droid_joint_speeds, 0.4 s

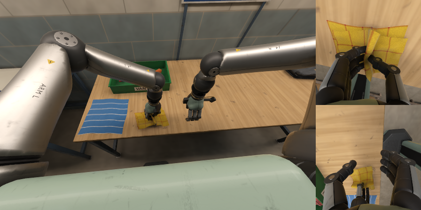R joints 111 46 -117 128 -73 4 -11, 418 -215 140, 0 -1 -100, -100 0 0, 59, tips 0 -39 145, 23 37 147, 0 38 146, -23 37 146. L joints 101 0 -123 95 -61 9 -79, 467 -1 46, 0 10 -100, 13 -99 -9, 1, tips 0 7 142, 23 -9 145, 0 -12 146, -23 -9 145. Torso joints 742. Base. Head -5 55. Camera 127 -8 658, 57 -5 -82, -9 -100 0

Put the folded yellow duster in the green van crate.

[0.00, 0.00, 0.00, 0.00, 0.00, 0.00, 0.00, 0.53, 0.000, 0.000, 0.000, 0.000, 0.000, 0.000, 0.000, 0.000, 0.000, 0.000, 0.000, 0.000, 0.22, 0.17, 0.13, 0.23, 0.00, 0.09, 0.08, 1.00, 0.000, -0.003, -0.001, 0.000, 0.003, 0.000, 0.000, 0.000, 0.000, 0.000, 0.002, -0.002, -0.001, 0.000, 0.000, 0.000, 0.00, 0.00]
